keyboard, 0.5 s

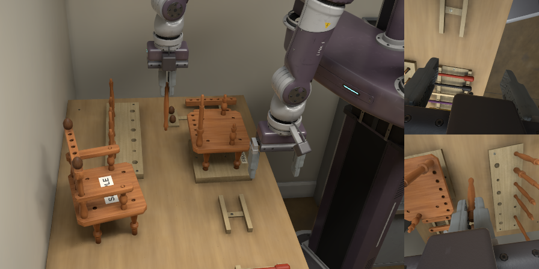R -50 657 1031, -1 100 1, -99 -1 -14, 11. L 204 721 818, 0 100 0, 99 0 13, 90. Base. Camera 925, 4 61 79, 100 -6 0

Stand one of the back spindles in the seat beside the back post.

R> d75 f5 s10 x11 L> d1
